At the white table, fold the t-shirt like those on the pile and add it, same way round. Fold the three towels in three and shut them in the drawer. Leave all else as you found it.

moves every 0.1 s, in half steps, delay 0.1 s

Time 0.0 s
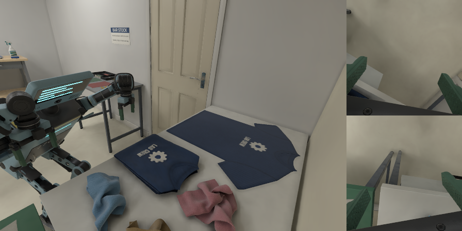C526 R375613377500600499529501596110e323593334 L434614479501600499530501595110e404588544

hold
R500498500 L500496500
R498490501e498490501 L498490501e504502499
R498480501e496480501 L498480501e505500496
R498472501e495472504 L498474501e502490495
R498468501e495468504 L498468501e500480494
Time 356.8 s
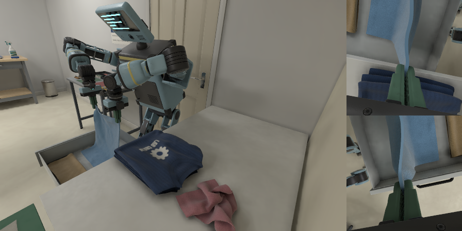C526 R386605478511599491435500424003e334522539 L431605439497600502565500576003e504523422

hold
hold
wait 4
R493504493 L493504493
R485508484501500501500 L486508483
R477514475 L479514475
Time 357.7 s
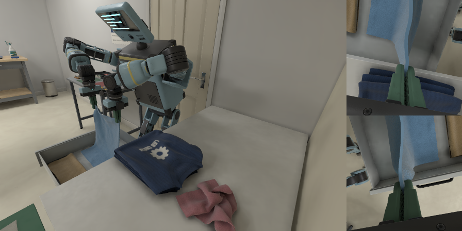C526 R385605478511599491435500424003e334523539 L431605439497600502565500576003e503523422

R474518470 L475518468499500499500
R471522467499502501500 L473522465
R471526467 L471526467
R473534468501500501500 L473534468
R474536470501500501500 L477538470
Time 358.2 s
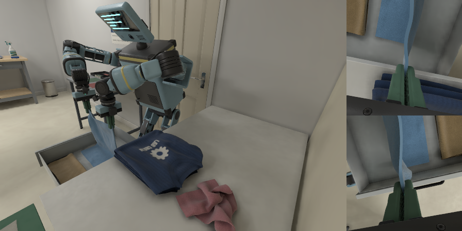C526 R378610470510599491435500424003e334527535 L424610431498600502565500576003e497528421

R475538471 L478540471
R477540472 L477540472
R478542474e509522478 L477540472
R477542475e511522476 L478540474
R477540472500500503500e508528482 L478540474
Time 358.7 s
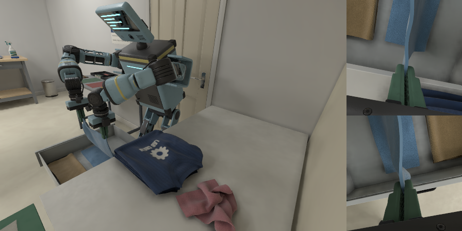C526 R372621462510599492435500424003e335535530 L418621423498600502565500576003e490536421

R475538471e508532482 L477540472
R474536470e510530479 L474536470
R473534468 L474534467
R471530467501502501500 L473530465
R474532470 L473532468
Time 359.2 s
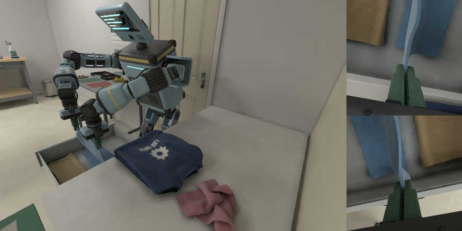C526 R365631454509599492435500424003e338543524 L411631415498600502565500576003e483545422

R478534477501500501500 L478534474
R486536485 L486536485
R507528507500500503500 L505528509
R525520529 L525520529e520490492
R533514541501500501500 L536514538
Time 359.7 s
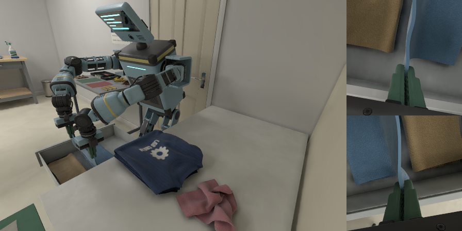C526 R361640450507600494435500424003e341550520 L407640411498600502565500576003e477552424

R536516541 L536514541
R530520538501500501500 L533520538
R529526533e500498500 L530528535
R527534532 L527534532
R525538529501500501500 L523536530
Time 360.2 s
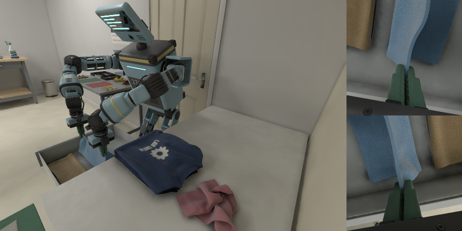C526 R370645460506600494435500424003e339549522 L416645421497600502565500576003e483550422

R522542529 L523542528
R522542526e503530497 L522542526
R522542526501500501500e500538506 L523542528e510526499
R523540528e501536504 L523540528e516534499
R522538526501502501500 L523538528e514530500
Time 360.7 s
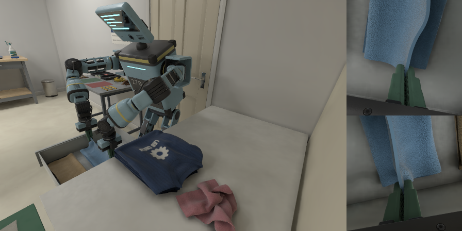C526 R376656467505600495436500423003e340555522 L422656428497600502565500576003e486555422

R519534523 L521534525e508522500
R516528520501500501500 L516526520e508520500
R512522516e501522501 L514520515e511520500
R507510507e500516506 L507510507
Re500508503
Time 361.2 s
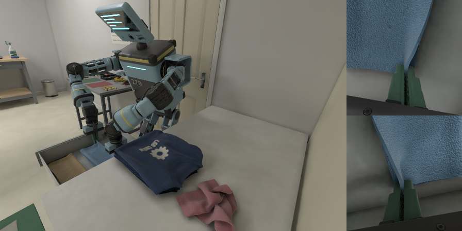C526 R381664473504600496435500424003e341561522 L427664434497600502565500576003e489562422

hold
hold
hold
R500500500500500500533 L499498499500500500533
hold
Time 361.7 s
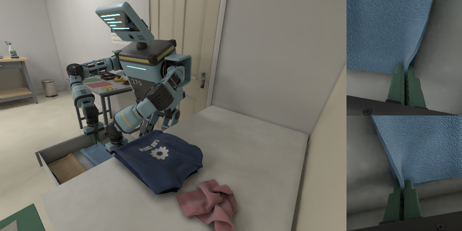C526 R381665474504600496435500424003e341562522 L428665435497600502565500576003e489562422

L500500500
hold
hold
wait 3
R500496500 L500496500
R501482499 L497482500
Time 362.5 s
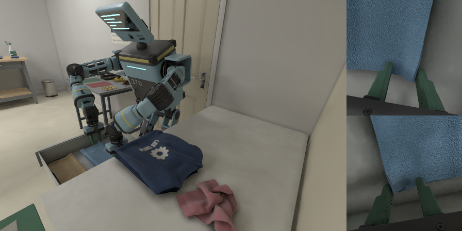C526 R381665474504600496435500424036e341562522 L428665435497600502565500576036e489562422

R503462497 L497462500
R503440497 L497442500
R503426497 L499426501
R501416499500500497500 L500416500
R500410500499500496503 L501412501500500497503
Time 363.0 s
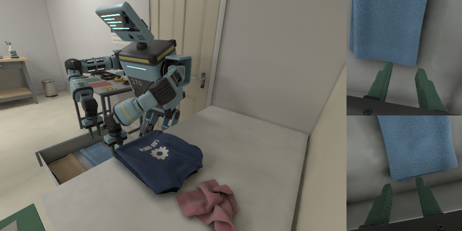C526 R382651473504600496435500424036e338554524 L427650435497600502565501576036e492555420

R497408500496500493500e478442532 L503410500499500496500
R494410500492500491504e478446538 L506410500497500494503
R492416500490498490500 L511410497
R491426503492498488500 L514416498e528448501
R494456503495498491500 L510448499500502500500e518464502
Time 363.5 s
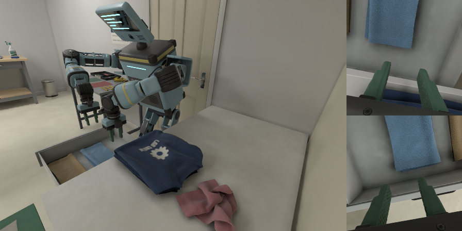C526 R380627473511599490436500423042e332541533 L429626434500600500565500576042e497541419

R497486500 L503484500
hold
hold
hold
hold
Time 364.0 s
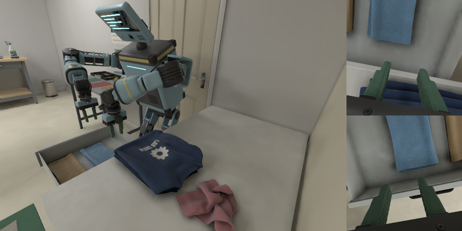C526 R380623473514598488436500423042e331539537 L430622434500600500565500576042e499536420

R490474504495498494503 L519466493500502500503
R481450507489494486504 L539434488500506500505
R479440506485492481500 L557430485500508500500
R479448509485492481500 L570450481501510499503
R479456506488492481500 L579466473501510499500
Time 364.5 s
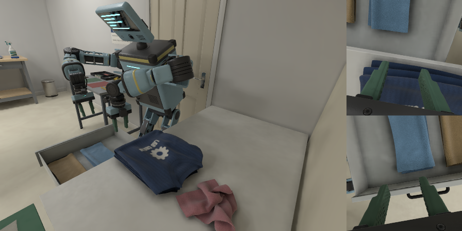C526 R376613475525595481440500420046e327538547 L439610432500600500569500573050e509531420

R482464504489492483503 L584476470499510499503e590494514
R484470501489494486500 L586482468499510499500e590500520
R486472502490494487500e498502518 L586484468499510499503e588506524
R487478504493494487500e494508528 L586490468500510497500e587512528
R487480504490496487500 L586492468500510497500
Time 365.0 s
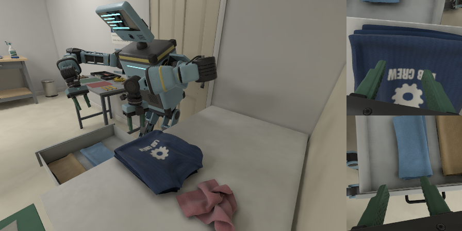C526 R372604476540588475445501416049e323539559 L462604423501600499575500566056e535531424

R489480503490496487500 L584490467499508499500
R489482503493496487500 L586494468499508499504
R489484503493494487500 L587496467499510499500
R490484501492494488500 L587496467499510499500
R491486503492494488500 L584498467499510499500
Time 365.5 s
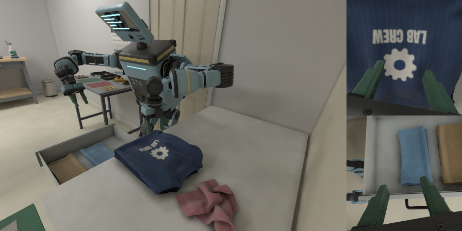C526 R369599476551581470449500414049e322543566 L486602414501600498581500559060e557538435

R490486504493494487500 L586500468497510497504
R490488504495494486500 L587502467497510497500
R491486503493494487500 L586502466499510499500
R492486500492494486500 L586502466499512499500
R490488501492494486500 L586502466499512499503
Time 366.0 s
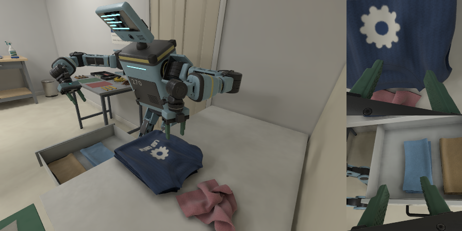C526 R366595477562572468454500411049e322546570 L509602405502600496586500550064e572548448

R491488503493496487500 L586502466499510499500
R491488503493496487500 L586502466499510499500
R491490503493494487500 L586504466499512499500e516522529
R493490501493494487500 L586506466499512499503e512524524
R494492500495494489500 L580506468499510499500
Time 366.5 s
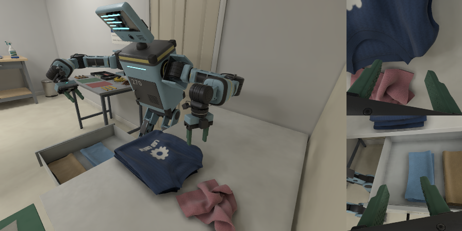C526 R364592478572561467458500409049e321550572 L533603396502600495591500541070e579554458

R496494501495494489500 L573506470499510499500
R496498501496496490500 L560508476499508499500
R497498500499496493500 L543506481499506499500
L523502489
L507500496
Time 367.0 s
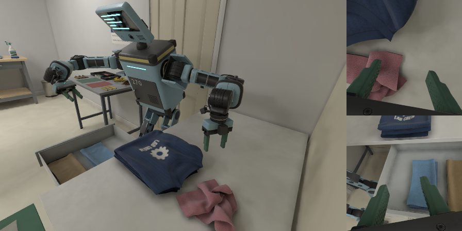C526 R363591478578554468462500407049e322553572 L549605389502600494594500534070e581556462

hold
hold
hold
L500502497500492500500
L499504496500484500497
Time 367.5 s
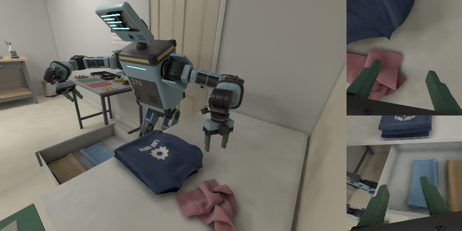C526 R363591478578554468462500407049e322553572 L549605389503600494594500534070e581556462

R499500501499500499500 L500506494500478500500
L500508494500472500496
R500500500 L500512492501466501500
L500514492501464501496
L500514492500464500500
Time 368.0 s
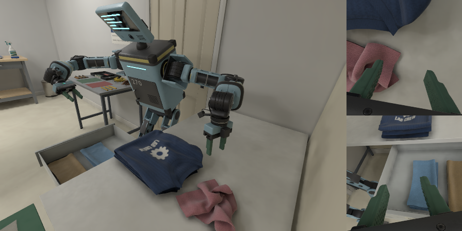C526 R363591478579553468462500407049e322553572 L549607387503600495582500557060e580555460

L500514492500464500497e493502490
L502516493501464501500
L500516492501466501496
L500516492500466500500
L500518492500464500497
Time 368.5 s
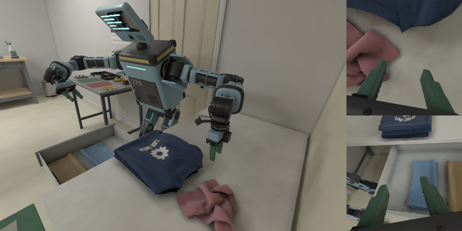C526 R363591478579553468462500407049e322553572 L549611385504600497559500581053e579554457

L502520493501464501500
L499518493500464503495
L499518493499464501500
L500518492499464501496
L502518493501464501500
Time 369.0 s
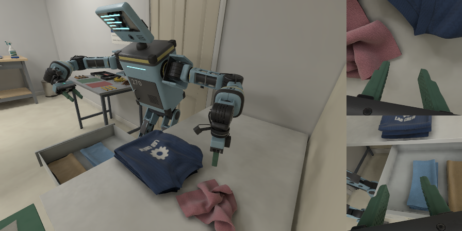C526 R363591478579553468462500407049e322553572 L549616383503600499528500596041e577553455

L502520493500464503496
L499522493500466503500
L500524494500466503496
L500526494499464501500
L502532493500464500500
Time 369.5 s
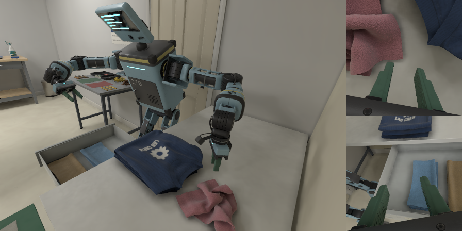C526 R363591478579553468462500407049e322553572 L549622381500600500495500600033e575552452

L500540494500468500500
L500546497500472500497
L500542497499480501500
L501534499499488501500
L501518499500494500500
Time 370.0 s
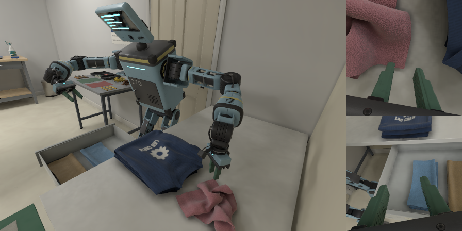C526 R363591478579553468462500407049e322553572 L549633379500600500470500595030e573551448

L500506500
hold
hold
L500504500
L499510501
L497512500
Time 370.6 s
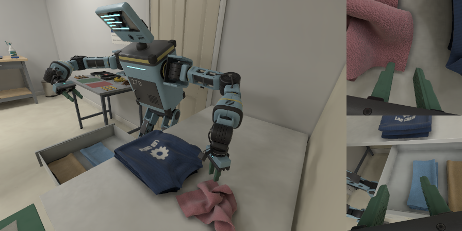C526 R363591478579553468462500407049e322553572 L549635379500600500468500595030e572551447

L497512500
L497512500
L497510500
L500506500
hold
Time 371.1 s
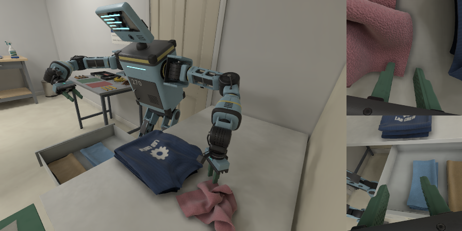C526 R363591478579553468462500407049e322553572 L548638379500600500469500595030e571551446

hold
L500500500
hold
L500502500
L500504500
L500506500
hold
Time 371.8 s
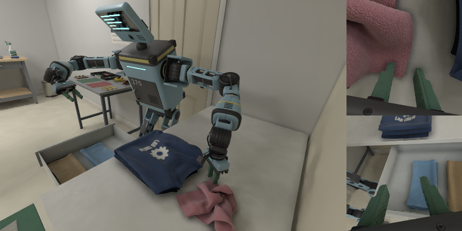C526 R363591478579553468462500407049e322553572 L549639380500600500468500595030e570551446

L500504500
L500506500
hold
hold
L500504500500500500495
hold
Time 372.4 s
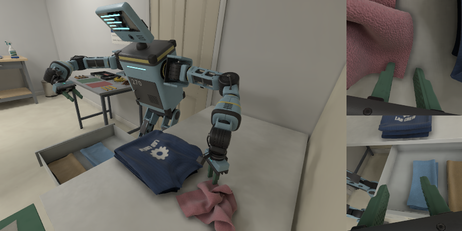C526 R363591478579553468462500407049e322553572 L549639379500600500468500595030e570551446

hold
hold
L500506503500500500495
hold
L500504503
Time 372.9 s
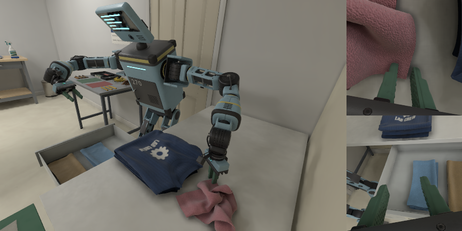C526 R363591478579553468462500407049e322553572 L548639379500600499468501595020e570551446

hold
L500504503503500500495
hold
L501506501503500500497
hold
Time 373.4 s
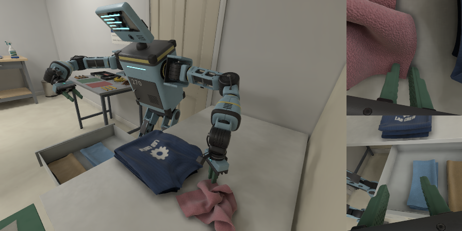C526 R363591478579553468462500407049e322553572 L548639379500600499468501595016e570551446

L501506501500500500495
hold
L501504501
hold
L501506501503500500497
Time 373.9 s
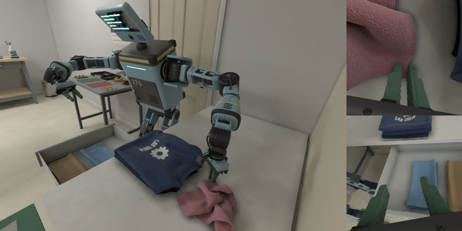C526 R363591478579553468462500407049e322553572 L548639379500600499469501595010e570551446

L501506501501500499497
L503506500500500500500
hold
hold
L503504500
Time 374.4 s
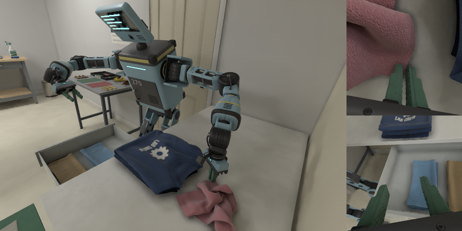C526 R363591478579553468462500407049e322553572 L548639380500600499469501595007e570551446

hold
L503506500
hold
hold
hold
hold
hold
hold
L503504500
hold
hold
L501506501
hold
hold
hold
hold
hold
hold
hold
hold
L503504500
hold
hold
L501506501
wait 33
L501496499
L501492499
L502484496503500500500
